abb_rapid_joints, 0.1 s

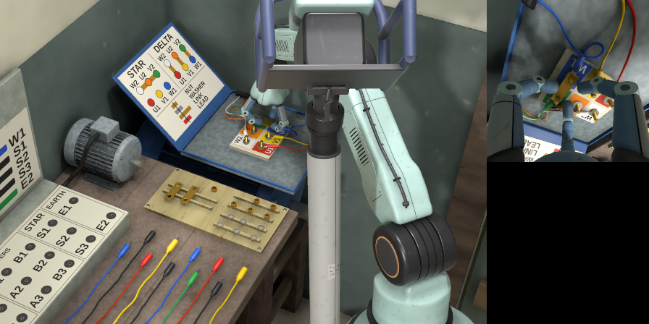R joints -2 40 70 -1 59 -131, 595 17 26, 1 -1 -100, -69 73 -1, 32, tips 0 -25 132, 20 12 132, -20 12 132. Torso joints 166. Base. Camera -847 685 1344, 68 -28 -67, -37 -93 2
MoveAbsJ [-1.7,39.6,69.7,-0.9,59.2,-131.2], vmax, fine, tool0;
g_MoveTo 31.6;
Set_thumb [0.0,-24.5,132.4];
Set_index [20.2,12.5,132.3];
Set_middle [-20.0,11.5,132.4];
Set_torso [165.8];
Set_base [0.0,0.0,0.0];

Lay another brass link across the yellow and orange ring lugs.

MoveAbsJ [-1.8,38.8,69.6,-0.9,60.1,-130.8], vmax, fine, tool0;
g_MoveTo 31.7;
Set_thumb [0.0,-24.4,132.4];
Set_index [20.4,12.7,132.2];
Set_middle [-20.4,11.6,132.6];
